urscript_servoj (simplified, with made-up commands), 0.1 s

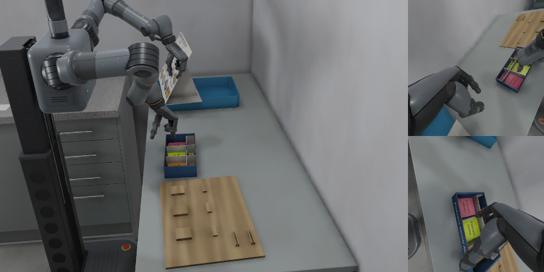R joints 97 42 -117 131 49 -58 85, 396 -14 114, -15 -34 -93, 79 52 -32, 71, tips 17 -13 122, 29 105 124, 6 44 75, -13 40 67. L joints 105 105 -105 140 92 -51 31, 455 230 293, -22 1 -98, -88 43 20, 10, tips 17 -28 124, 25 -65 125, 6 -44 75, -13 -40 67. Torso joints 768. Base. Camera 454 -1511 909, 6 88 -47, 100 -9 -3
right: servoj([1.7006, 0.7360, -2.0491, 2.2792, 0.8476, -1.0139, 1.4798])
right: rq_move(68)
right: set_thumb([0.017, -0.013, 0.122])
right: set_index([0.029, 0.105, 0.124])
right: set_middle([0.006, 0.044, 0.075])
right: set_ring([-0.013, 0.040, 0.067])
left: servoj([1.8261, 1.8282, -1.8381, 2.4408, 1.6063, -0.8920, 0.5381])
left: rq_move(230)
left: set_thumb([0.017, -0.028, 0.124])
left: set_index([0.025, -0.065, 0.125])
left: set_middle([0.006, -0.044, 0.075])
left: set_ring([-0.013, -0.040, 0.067])
set_torso([0.768])
set_base([0.000, 0.000, 0.0000])

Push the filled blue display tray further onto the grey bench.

right: servoj([1.6752, 0.7713, -2.1176, 2.3280, 0.5837, -0.9753, 1.4177])
right: set_thumb([0.017, -0.012, 0.122])
right: set_index([0.028, 0.105, 0.124])
left: servoj([1.8799, 1.7802, -1.7780, 2.2958, 1.7233, -1.0835, 0.6172])
left: rq_move(229)
left: set_index([0.025, -0.064, 0.125])
left: set_middle([0.006, -0.044, 0.076])
left: set_ring([-0.013, -0.041, 0.067])
